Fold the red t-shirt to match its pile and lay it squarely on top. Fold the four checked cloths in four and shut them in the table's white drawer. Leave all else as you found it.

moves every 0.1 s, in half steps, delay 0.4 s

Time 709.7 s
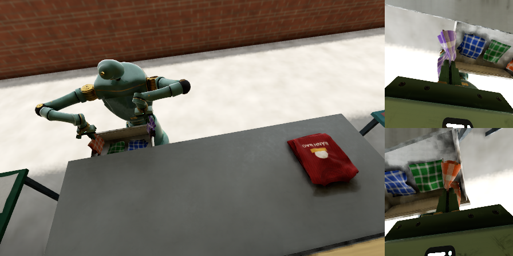C551 R305778449500600500401500485004e237722472 L411750463500600500401500486003e478697492

R510538503499500508500
R524530505499500510500
R532524506497500512500
R536522506496498514500
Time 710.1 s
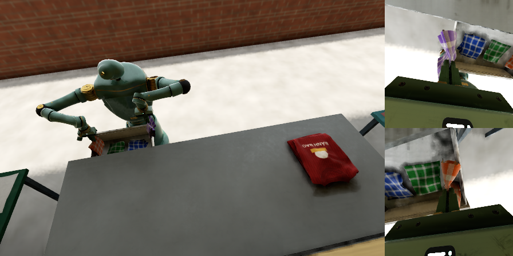C551 R304785449498600499401498484004e237725472 L411750463500600500401500486003e478697492

R536524506496498516500e559502442
R534524506498500516500
R534522506496500516500
R531524508498500518500
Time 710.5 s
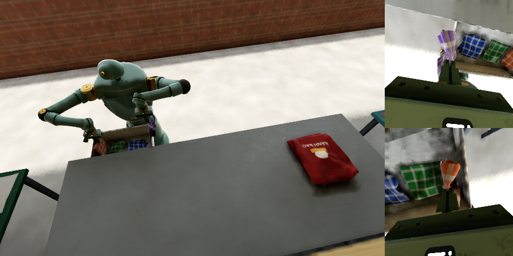C551 R310791450490599498402490484004e245727463 L411750463500600500401500486003e478697492

R534524506498500518500
R532526506496500518500
R532526506496500518500
R530526505496500518500
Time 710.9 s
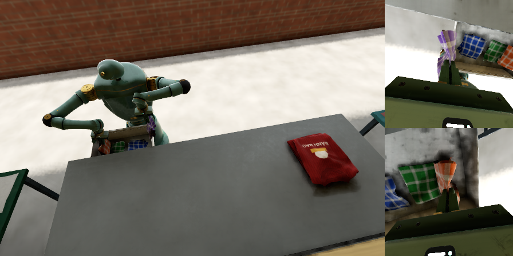C551 R317796451478597496404477484004e259729452 L411750463500600500401500486003e478697492

R530526505498500518500
R530528505498500518500
R530528505496498518500
R530528505496498518500
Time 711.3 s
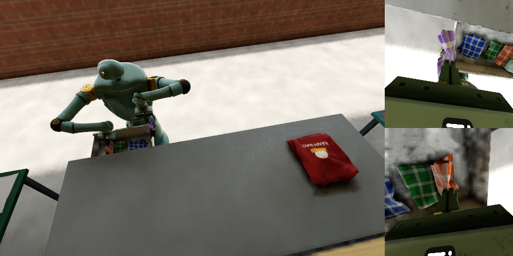C551 R324802452465594494408465485004e275731444 L411750463500600500401500486003e478697492

R528528505496500518500
R528528505496500520500
R526526503496500520500
R520522502498500516500
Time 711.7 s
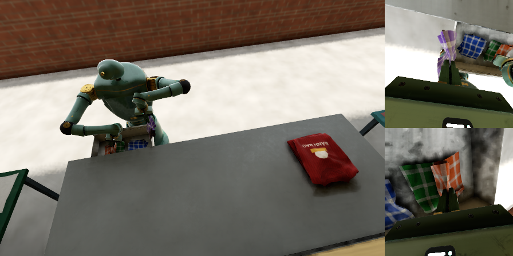C551 R331809453451587493414451486004e291735441 L411750463500600500401500486003e478697492

R512514503499500512500
R504506502
R502502500
hold
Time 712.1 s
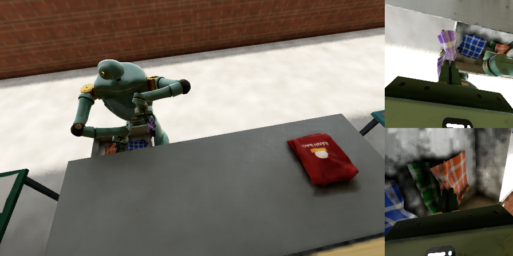C551 R335814453441580491421441487004e305739441 L411750463500600500401500486003e478697492

hold
R500498502
hold
R502498502498500502500
R504500500498500504500
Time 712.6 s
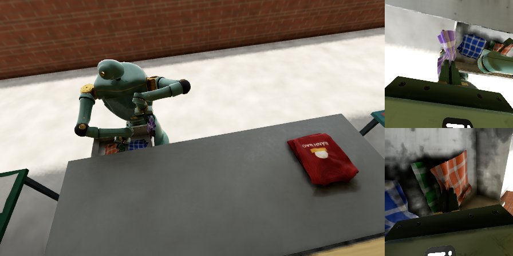C551 R336815453439579491422439487004e308739441 L411750463500600500401500486003e478697492

R508500501499500506500
R510500503499500508500
R511500505499500508500
R510498503499500508500
R506498503
hold
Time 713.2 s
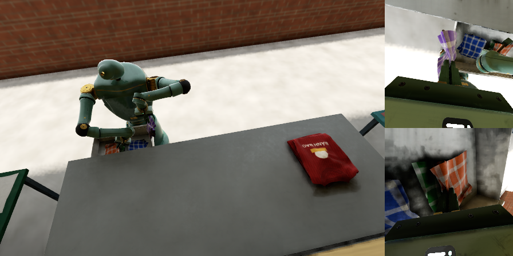C551 R337815453437577491424436487004e312739442 L411750463500600500401500486003e478697492

hold
hold
R500498500500500500509
R500496500500500500525
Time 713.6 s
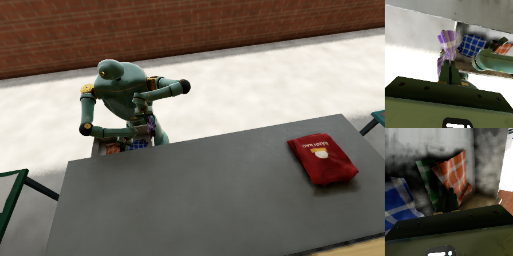C551 R339815454434574490427433488004e315739442 L411750463500600500401500486003e478697492

R496492500
R494488499
hold
hold
hold
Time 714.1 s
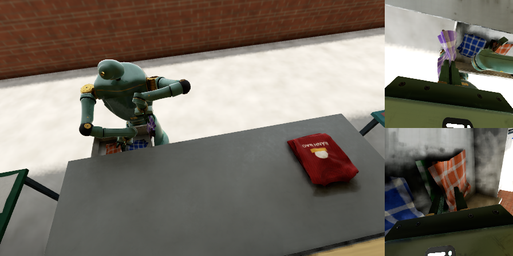C551 R339815454434574490427433487029e315739442 L411750463500600500401500486003e478697492

hold
hold
R500500502
hold
hold
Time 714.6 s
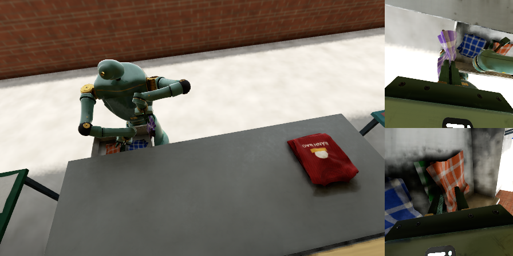C551 R338814454434574490427433488029e314738442 L411750463500600500401500486003e478697492

hold
R512494501501502494500
R526490503501502488500
R536484506502502480500
R537476508503500474500
R536468506505500470500
R530462505505500470505
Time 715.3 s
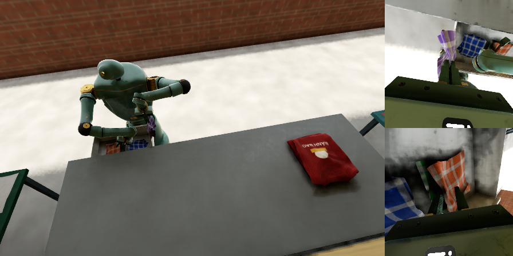C551 R341813454437577491424436488029e314738442 L411750463500600500401500486003e478697492

R518454504505500470500
R504446502505500472507
R496440500503500476500
R490440499502502482503
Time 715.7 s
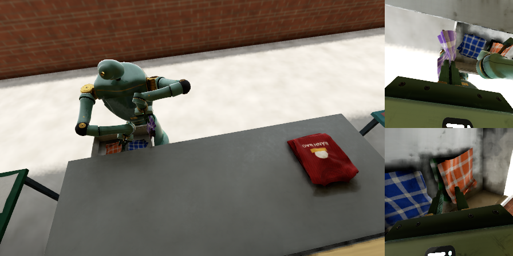C551 R348806455453588493413453486031e308736441 L411750463500600500401500486003e478697492

R488440499504502484500
R484440498504500484504
R482440498504500484500
R480442498502502486500
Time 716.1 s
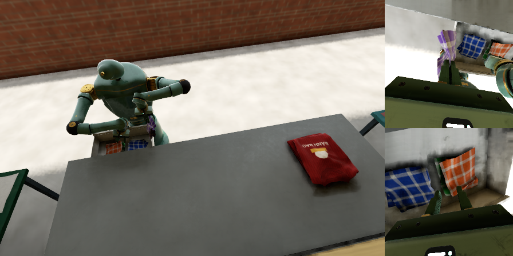C551 R348795455469595495406469486041e296731440 L411750463500600500401500486003e478697492

R476444497501510488500
R470448495501520490500e444490514
R463454490499524490500
R455460489499524492503
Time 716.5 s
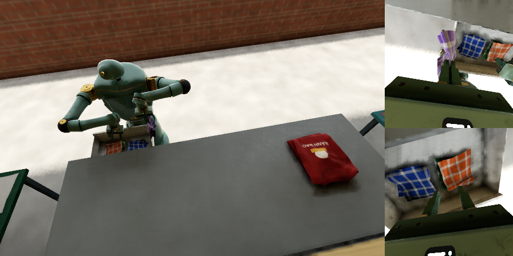C551 R344781454482598497403482486045e285726441 L411750463500600500401500486003e478697492

R451462486499524494500
R451464484501524494500
R450466482501520494500
R448468482500518496500
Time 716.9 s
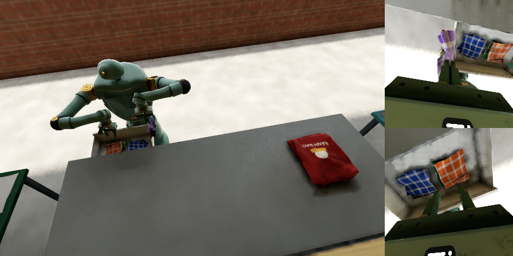C551 R337772453488599499401488500046e272724445 L411750463500600500401500486003e478697492

R446470482498518496500
R448472482498518496500
R446472482498518496500
R446474482498518496503
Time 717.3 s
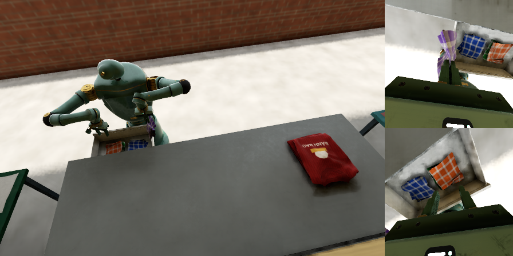C551 R326765449493600500401493516048e259721452 L411750463500600500401500486003e478697492

R446474482500518496500
R448474482500516496500
R455478485498512496500
R467486490498508498500
